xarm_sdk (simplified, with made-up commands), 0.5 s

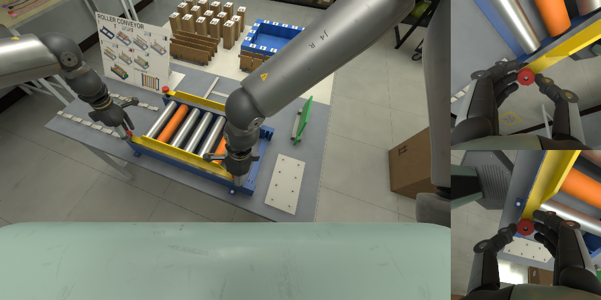R 343 -33 132, 0 -1 -100, 100 7 0, 27, tips 0 -23 146, 23 20 147, 0 21 147, -23 22 146. L 507 374 133, 0 1 -100, -88 -48 0, 27, tips 0 23 145, 23 -20 147, 0 -21 147, -23 -20 146. Base. Head 0 60. Camera 121 3 678, 50 0 -87, 0 -100 0
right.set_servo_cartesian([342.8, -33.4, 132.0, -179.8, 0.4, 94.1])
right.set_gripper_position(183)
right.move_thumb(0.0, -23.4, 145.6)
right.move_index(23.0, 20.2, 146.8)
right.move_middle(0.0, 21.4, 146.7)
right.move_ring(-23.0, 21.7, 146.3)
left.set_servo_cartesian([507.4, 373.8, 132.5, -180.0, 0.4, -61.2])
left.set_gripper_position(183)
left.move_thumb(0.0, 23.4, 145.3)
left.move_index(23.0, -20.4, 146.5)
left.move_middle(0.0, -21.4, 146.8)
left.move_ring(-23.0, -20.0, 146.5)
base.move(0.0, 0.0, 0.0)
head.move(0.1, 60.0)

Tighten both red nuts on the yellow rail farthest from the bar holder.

right.set_servo_cartesian([344.2, -33.3, 131.5, -180.1, -0.1, 31.6])
right.set_gripper_position(74)
right.move_thumb(0.0, -8.8, 140.1)
right.move_index(23.0, 14.7, 144.7)
right.move_middle(0.0, 14.8, 144.6)
right.move_ring(-23.0, 17.1, 145.2)
left.set_servo_cartesian([506.3, 374.0, 132.8, -180.2, 0.3, -123.2])
left.set_gripper_position(69)
left.move_thumb(0.0, 9.5, 140.1)
left.move_index(23.0, -14.4, 144.6)
left.move_middle(0.0, -12.8, 144.6)
left.move_ring(-23.0, -13.5, 144.6)
base.move(0.0, -0.1, 0.0)
